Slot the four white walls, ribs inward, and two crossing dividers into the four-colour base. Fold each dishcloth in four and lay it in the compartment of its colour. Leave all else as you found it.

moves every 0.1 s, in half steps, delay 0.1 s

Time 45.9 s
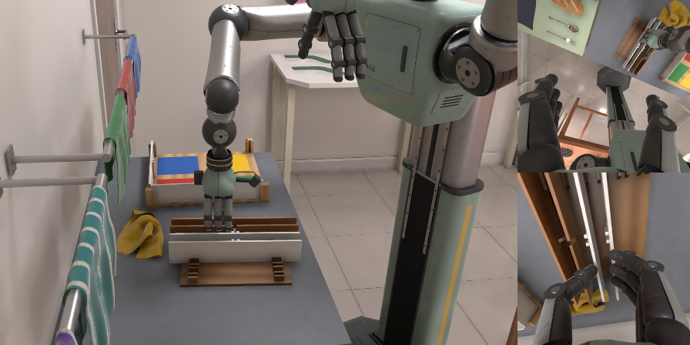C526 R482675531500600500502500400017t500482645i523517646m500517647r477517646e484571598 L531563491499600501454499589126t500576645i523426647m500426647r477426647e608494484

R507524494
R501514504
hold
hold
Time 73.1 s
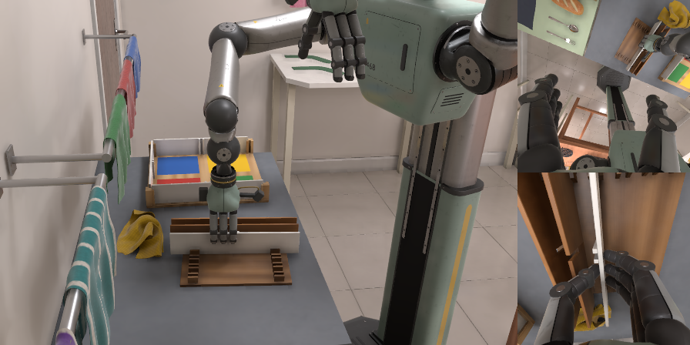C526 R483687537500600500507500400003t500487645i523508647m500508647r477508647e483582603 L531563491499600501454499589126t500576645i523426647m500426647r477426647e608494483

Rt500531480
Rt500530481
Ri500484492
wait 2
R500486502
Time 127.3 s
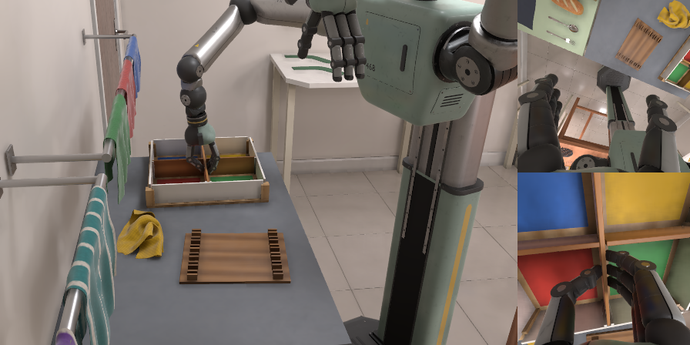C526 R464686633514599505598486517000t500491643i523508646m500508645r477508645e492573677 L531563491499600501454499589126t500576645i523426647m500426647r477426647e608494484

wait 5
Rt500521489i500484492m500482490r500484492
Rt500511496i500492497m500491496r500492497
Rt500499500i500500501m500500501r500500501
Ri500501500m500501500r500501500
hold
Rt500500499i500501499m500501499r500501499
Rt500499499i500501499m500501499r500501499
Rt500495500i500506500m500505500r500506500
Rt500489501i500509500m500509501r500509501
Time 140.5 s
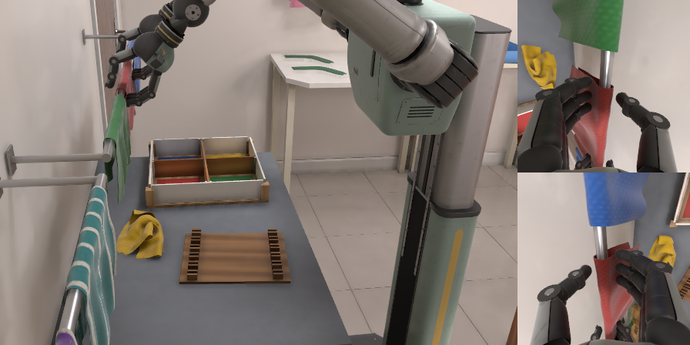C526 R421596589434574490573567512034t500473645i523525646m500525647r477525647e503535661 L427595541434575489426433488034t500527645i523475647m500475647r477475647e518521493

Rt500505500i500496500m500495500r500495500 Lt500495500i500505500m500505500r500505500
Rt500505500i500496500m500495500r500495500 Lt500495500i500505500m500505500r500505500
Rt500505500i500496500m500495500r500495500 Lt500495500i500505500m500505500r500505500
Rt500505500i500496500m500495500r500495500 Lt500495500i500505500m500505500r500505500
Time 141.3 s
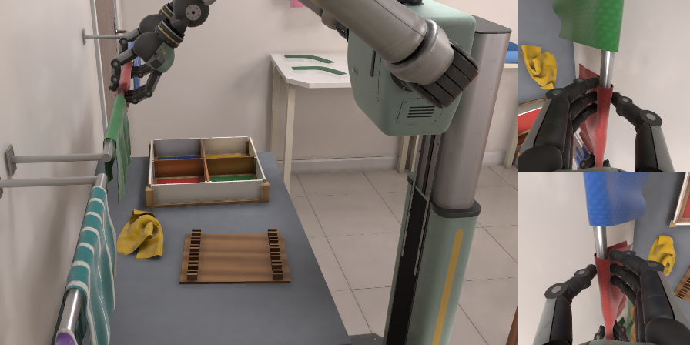C526 R421596589434574490573567512017t500481645i523517647m500516648r477516647e503535661 L427595542434575489426433488015t500518645i523485647m500485647r477486647e518521493

Rt500501499i500494500m500497499r500492499 Lt500498499i500507499m500507499r500506499
Ri500493499r500497499 Li500508499m500508499r500507499
Ri500492499 Li500506499m500504499r500508499
Ri500491499 Li500503499r500508499
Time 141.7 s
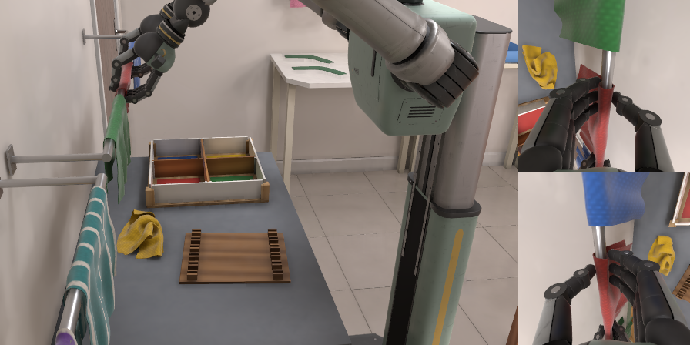C526 R422596589434574490573567512017t500480646i523515648m500515648r477515648e503535661 L427595542434575489426433488014t500519646i523487648m500487648r477488648e518521493

Rt500505498i500495498m500496498r500494498 L499496496t500497499i500503498r500506498
Rt500508498i500493497m500494498r500492498 Lt500494498i500506498m500506498
Rt500511496i500492496m500492497r500491497 Lt500491497i500508497m500508497r500507497
Lt500488496i500510497m500509497r500508497
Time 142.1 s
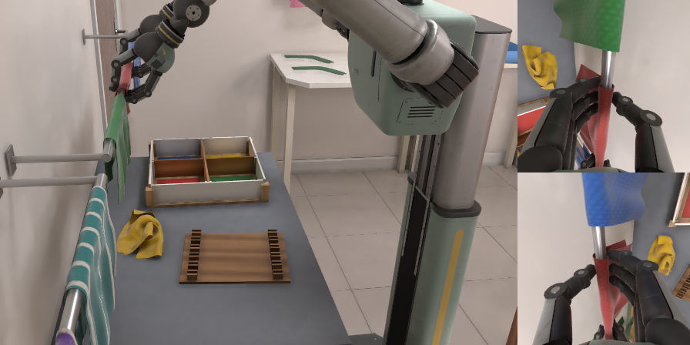C526 R422597589434574490573567512017t500480645i523514649m500515647r477515648e503536661 L427595542434575489426433489013t500519646i523488648m500488648r477489648e518521493

Lt500489496r500508496
Li500509497
hold
hold
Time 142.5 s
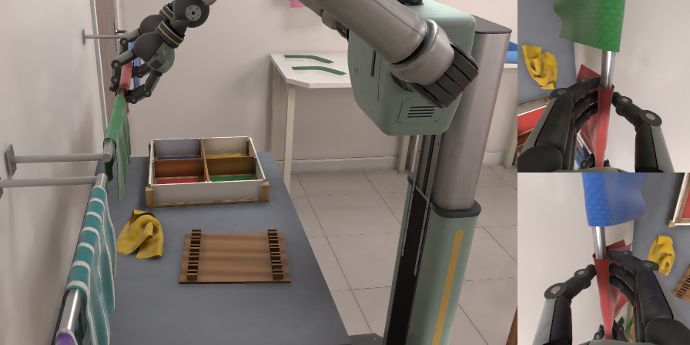C526 R421597589434574490573567512016t500481645i523514648m500515647r477514648e503536661 L427595542434575489426433489012t500518645i523488648m500488648r477489648e518521493

hold
hold
hold
R501494498 L503494497
L503492497
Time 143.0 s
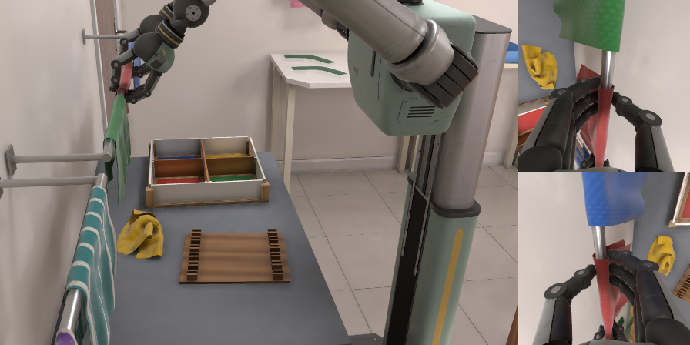C526 R421597589434574490573567512016t500481645i523514648m500515647r477514648e503536661 L427595542434575489426433488011t500517645i523488648m500488648r477489648e518521493

R503492497 L505492497
L505490497
R503490497 L508490498
R506490499 L508488498
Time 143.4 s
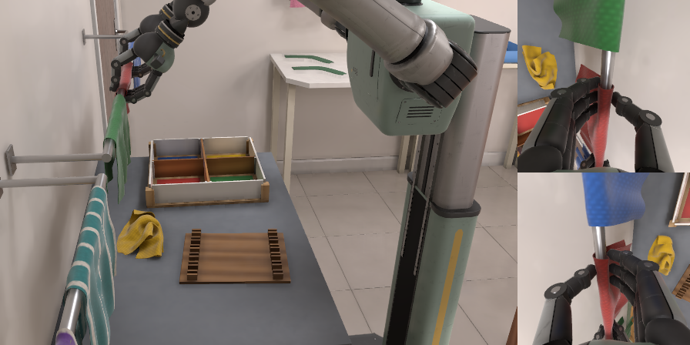C526 R421596589434574490573567512016t500481645i523514648m500515647r477515648e503535661 L427595542434575489426434488012t500517645i523488648m500488648r477489648e518521493

hold
R508488498 L510486498
L512486497
R508488498 L512486499
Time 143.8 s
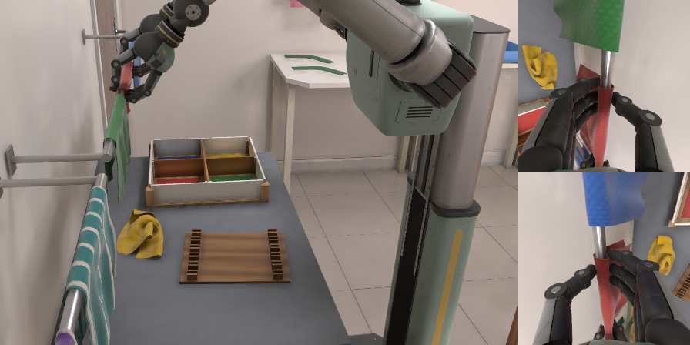C526 R422596589434574490573567512016t500481645i523515648m500515647r477515648e503535662 L427595541434575489426434488012t500517645i523488649m500488649r477488648e518520493

L512484499
R507488496 L512484499
R507488496 L512484499m500510496
R507490496 L512484499
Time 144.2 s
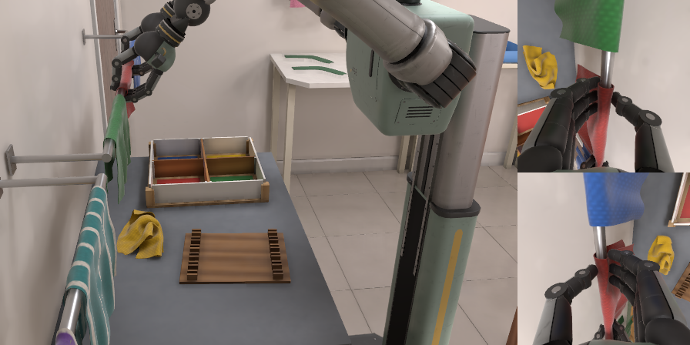C526 R422595589434574490573567512014t500483645i523515648m500515647r477514648e503535662 L428594541434575489426434488013t500518645i523487649m500487649r477487648e518520492

Rm500494498 L510486500
R500498498 L506490499
R500500498r500496499 L501496498
Ri500497499m500497499
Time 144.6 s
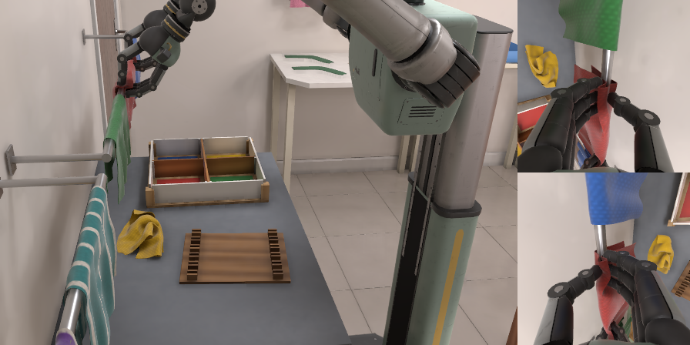C526 R424594589433574490573567512003t500489642i523509646m500510645r477508646e504534662 L430592542434574490427433488006t500513644i523489648m500489648r477490647e519519492

R499500496 L495502495
L497500495
R501498498
L497502497
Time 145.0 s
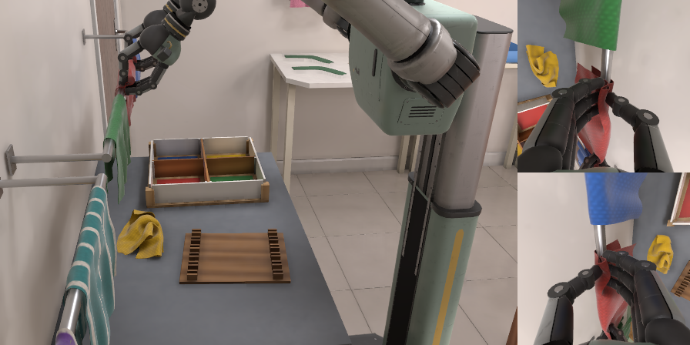C526 R424594589434574490573567512003t500489642i523507645m500509645r477507646e504534662 L431591542434575490426433488001t500511643i523492647m500492647r477493646e519519492

hold
hold
hold
hold
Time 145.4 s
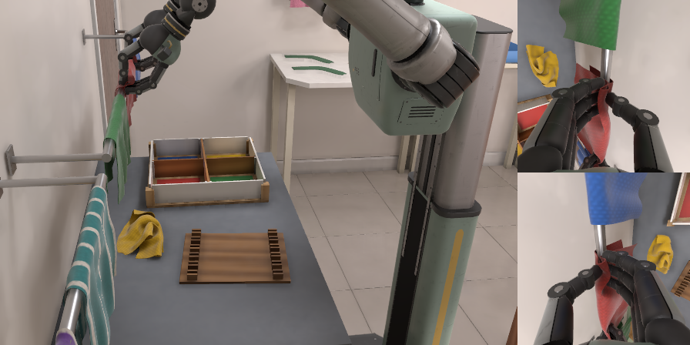C526 R424594589434574490573567512002t500489642i523507645m500509645r477507646e504534662 L431591542434575489426433488001t500510643i523492647m500492647r477493646e519519492

hold
R503494497t500504499i500497499m500496499r500497499 L499500496t500495498i500506497m500506497r500505498
R506488499t500508497i500495498m500494498r500495498 L501496496t500491497i500508497m500508497r500507498
R510484500r500495498 L505492497t500491496i500508497m500508497r500507498
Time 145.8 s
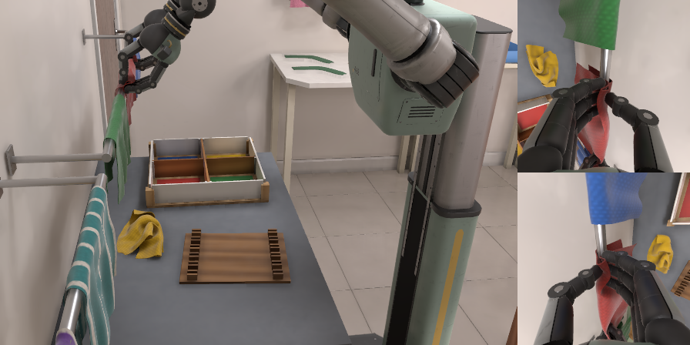C526 R424593589433574490573567512002t500490642i523506645m500509645r477506645e504534662 L431590542434574489427433488000t500510643i523494646m500492646r477495645e520518492

R515480501t500508497i500496499m500493498r500496499 L512488499
R520472499500500498500e509484502 L518482500t500491496i500504499m500510497r500504499
R527468500t500507497r500498500e511482502 L523476501m500510496
R533466498500500498500t500507497i500498499m500491497r500498499e512480499 L528472497501500498500
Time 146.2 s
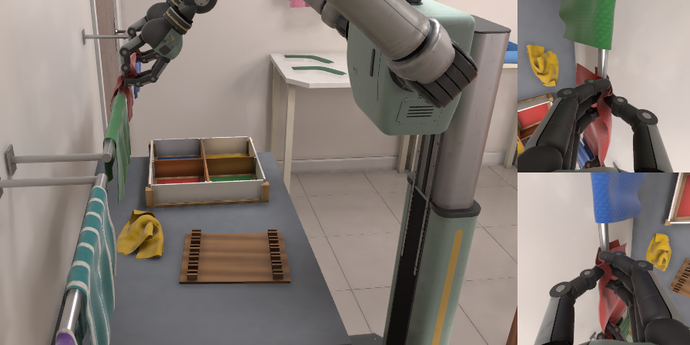C526 R427588590434574489573567512000t500492642i523502644m500510646r477502644e506532663 L432587542434574489427433488000t500509642i523501644m500492647r477500644e521516492

R538470495501500496500t500507497e515472494 L535474494501500496500t500491496m500511496r500502499
R543476492502500491500e518462488 L541480490500500492500i500501500
R547484489501500487500e519460485 L544486487502500489500
R546488485503500487500t500507497r500499500e518462481 L546490487503500487500
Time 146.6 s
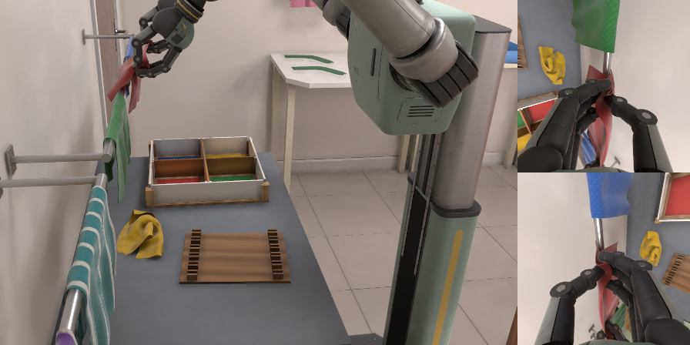C526 R435583589437577490576563512000t500493642i523501643m500510646r477501643e510525663 L440582541437577490424436488000t500508643i523502643m500492647r477501644e524513489

R548494485503500487500e518462479 L546494487503500485500e520484487
R548502485503500485500e516466480 L545502483501500485500e525478492
R546508485501500485500i500498500m500490497r500499500e506480482 L545508483501500487500e517486486
R539518482501500487500e490500484 L539518482501500487500e506500480
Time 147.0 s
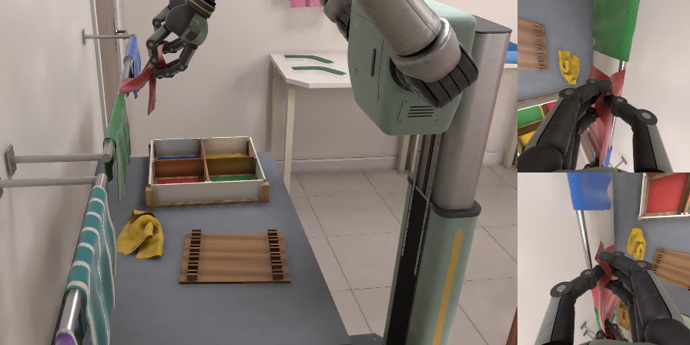C526 R445583586446584491583555513000t500493642i523501643m500510647r477500644e514517659 L450582539445583491418445487000t500508643i523502643m500492647r477501644e529509486

R532526480502502489500t500508497e482508484 L532528480501500487500
R526534479502502491500r500499500 L524536480502502489500
R522538480502500491500 L520538481502502491500
R518540481501500494500m500489496r500498499 L516540482501502494500
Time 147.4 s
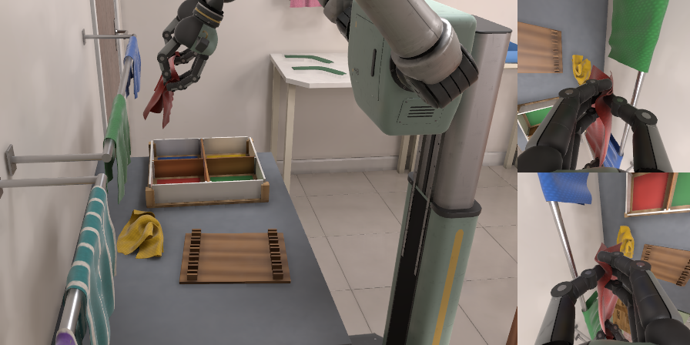C526 R451590583452587493587548513000t500493642i523500644m500510647r477500644e512517656 L456589535452588493413452488000t500508643i523502643m500492647r477501644e530510481

R517540484499502494500t500508496i500498500 L515542484501502496500
R515542484499502496500 L513542485501502496500
R513542485501502496500 L511542485
R511542485501502496500t500509496m500488496r500498500 L509542486501502496500
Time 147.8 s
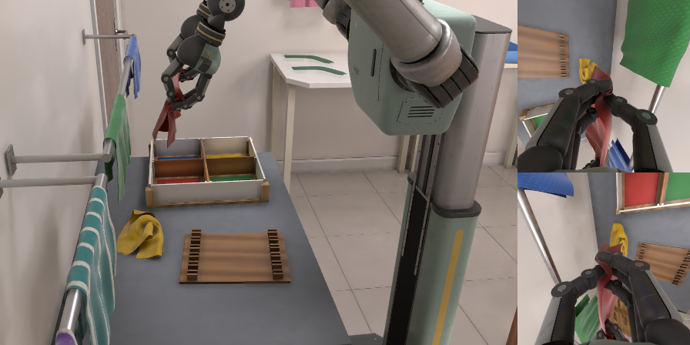C526 R454599579456589493589545512000t500493642i523499644m500511647r477499643e508520653 L459598532455589494412455488000t500508643i523502643m500492647r477501644e528514476

R511542485501502496500i500499499 L510544483t500491496
R512542483501502496500e480510478 L510544481499502496500
R512546483499502496500i500498499e480512476 L510546483501502496500r500502500
R513544485499502496500r500498499 L511542485501502496500
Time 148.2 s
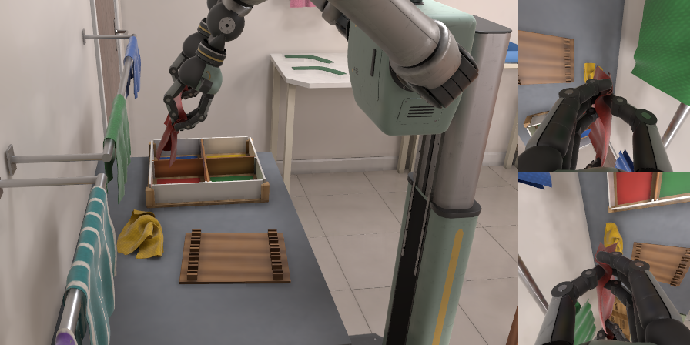C526 R456609576459591495590542511000t500493642i523499644m500511648r477499644e504523648 L460609528458591495410458490000t500508643i523502643m500491647r477501644e526518472

R513544485501500496500i500499500 L510544483i500501500
R511542485501500496500 L509542486501502496500t500490496
R511542485499502496500t500509496 L511542485m500512496
R513542485499502496500 L510542483499500496500
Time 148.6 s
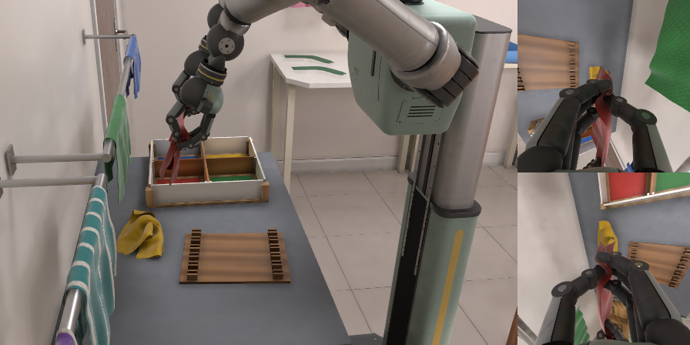C526 R459619572462592495592539510000t500493642i523498644m500511648r477498644e499526644 L462619525461592496409461490000t500508643i523503644m500491648r477502644e523523469

R511542485 L510542483499502496500t500490495i500501500m500513495r500502499
R511542485501502496500m500487495 L509542486501502496500
R511540485 L509542486501502496500
R513542485499502496500 L511542485r500502499
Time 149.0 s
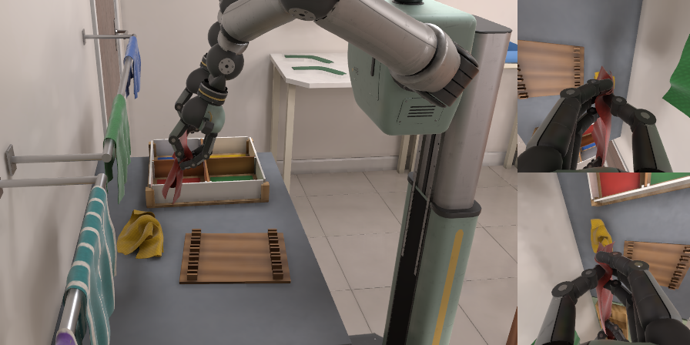C526 R461628569464593496593536509000t500493643i523498644m500511648r477498644e495531639 L463628521464593496407464491000t500508643i523503644m500491648r477502644e521529466

R513544485499502496500e484522477 L511542485501502496500
R511542485501502496500e485520473 L509542486
R511542485501500496500e485524473 L509542486501500496500
R511542485499500496500 L511542485501502496500
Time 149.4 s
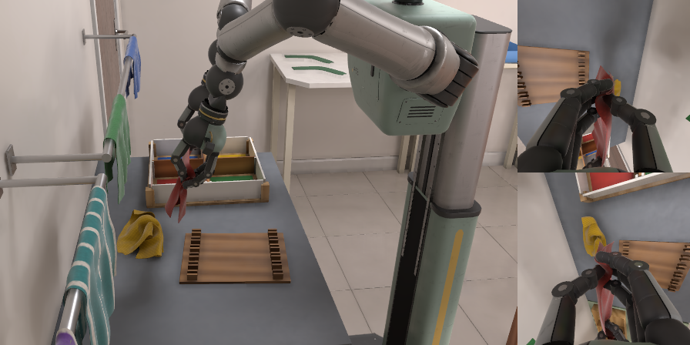C526 R463638566467594497594533508000t500493643i523498644m500511648r477498644e492536634 L465638518466594497406466492000t500508643i523504644m500491648r477503644e520535463

R511542487499502496500 L509542486499502496500
R511542487501502496500 L509544486499502496500
R511542485 L509542486
R513542485499502496500 L510542483501502498500
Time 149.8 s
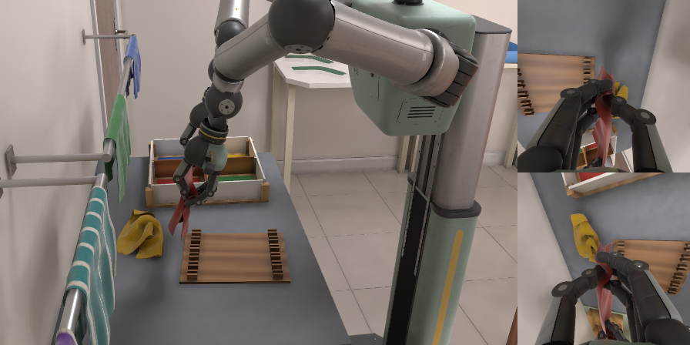C526 R465648563470595498595530507000t500493643i523498644m500511648r477498644e489541629 L466648515470595498405470494000t500508643i523504644m500491648r477503644e518540461

R513542485499502496500 L511542485501502496500
R509538487 L509538487
R510532489501502498500 L506532490501500498500
R508526492 L506526492501502498500e497530488
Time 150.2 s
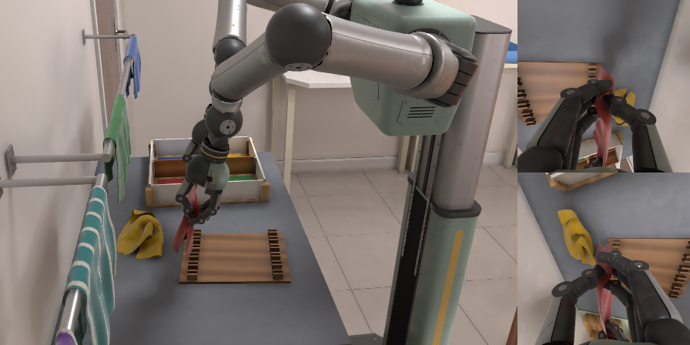C526 R467657559472596498596528506000t500493643i523498644m500511648r477498644e486548624 L468657512472596498404472494000t500508643i523504644m500491648r477503644e517546459

R507520494500500498500 L506522492500502498500e497532488
R507516496 L505516495e498530490
R505512497500500498500 L504510499e499522494
L504504499500500498500e499514496
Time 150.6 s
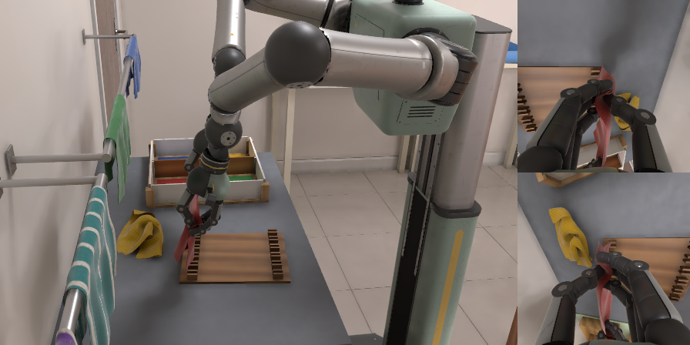C526 R468662558474597499596526506000t500493643i523498644m500511648r477498644e485551621 L469662510473596499404473495000t500508643i523504644m500491648r477503644e517552456

hold
L502498501500500500500
hold
hold
hold
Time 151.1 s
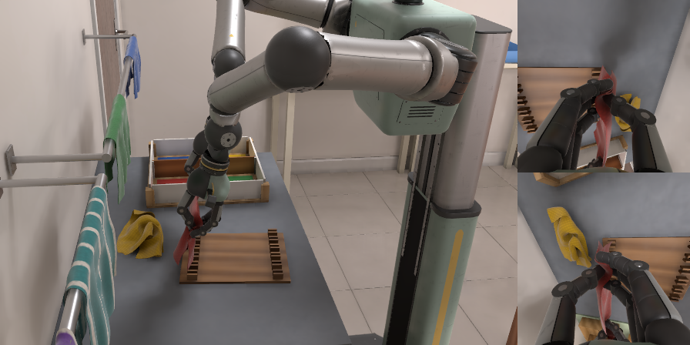C526 R468662557474597499596526506000t500493643i523498644m500511648r477498644e485552620 L469663510474597499404474495000t500508643i523504644m500491648r477503644e517554455

R501498504 L501498504
R501500506
hold
hold
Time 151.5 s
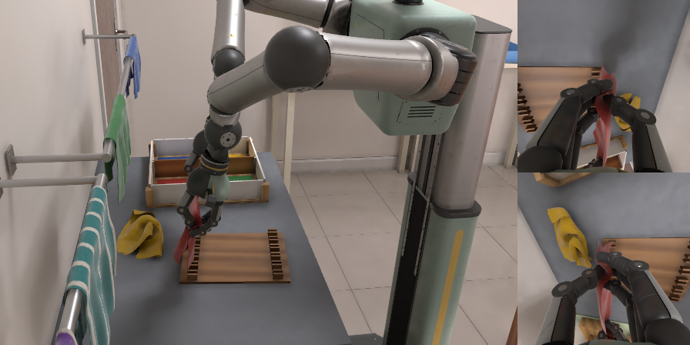C526 R468662558474597499596526506000t500493643i523498644m500511648r477498644e485552621 L469663510474597499404474495000t500508643i523504644m500491648r477503644e517554456

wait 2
R504500501 L502500501
R506504501 L505502503
R506508501 L509506502
R509512502 L513510501
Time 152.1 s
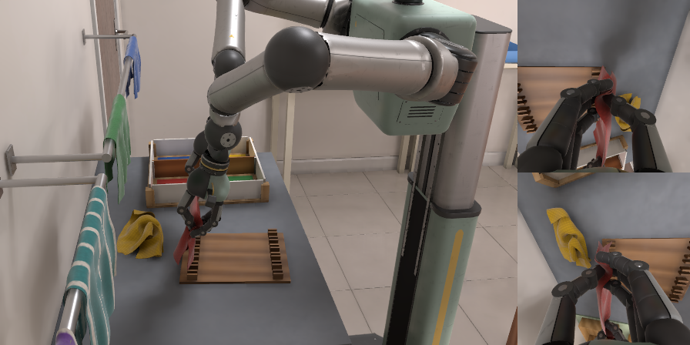C526 R468663558474597499596526506000t500493643i523498644m500511648r477498644e485552621 L469663510474597499404474495000t500508643i523504644m500491648r477503644e517554456

R511516502 L513514501
R513518501 L515516503
R513520501 L517516502
R515520503500502502500e498510490 L517516502
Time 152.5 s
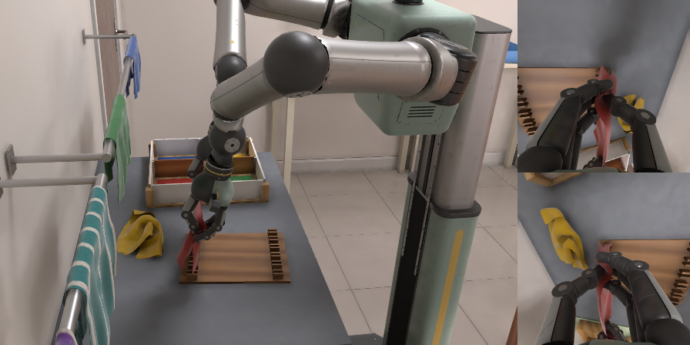C526 R470667558474597499597526506000t500493643i523498644m500511648r477498644e485555620 L471666511474597499404474495000t500508643i523504644m500491648r477503644e517556456

R515518503e498508492 L517516502500500502500
R516516500499500502500e498512492 L519516502
R516516500 L519516502499500504500
R517516502499500504500 L519514502
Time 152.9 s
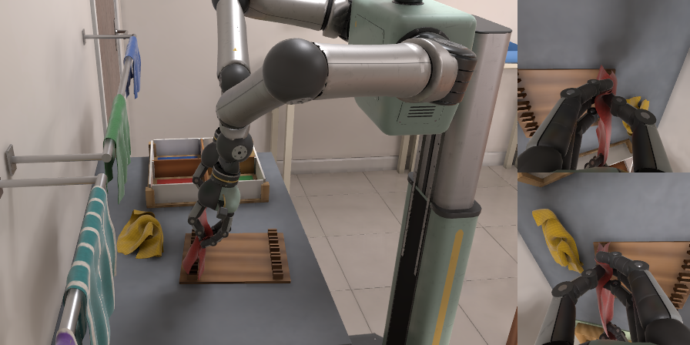C526 R473670558474596499596526505000t500493643i523498644m500511648r477498644e484557618 L474670511473596499404473495000t500508643i523504644m500491648r477503644e516559455

R519518504 L519516502501500504500
R519516504501500504500 L517516502
R519516502501500504500 L519516502499500504500
R518516500499500504500 L519514502e501522496
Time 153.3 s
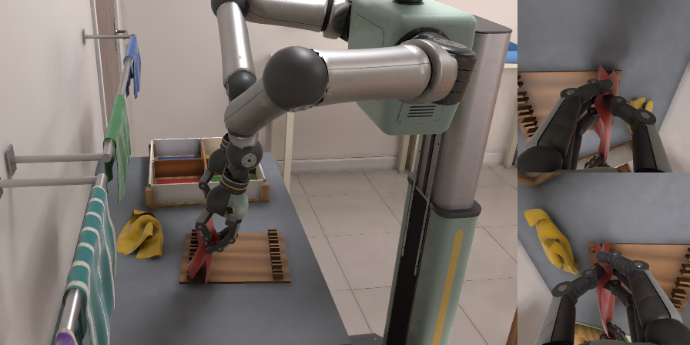C526 R476674559471596498596529505000t500493643i523498644m500511648r477498644e484560616 L478674511471596499405471495000t500508643i523504644m500491648r477503644e517562454

R519516502 L519516502501500504500e502528491
R519516502501500504500 L519516502501500504500e504530489
R519516502501500504500 L519516502499500504500e503528493
R519514502499500504500 L519514502499500504500e504518499
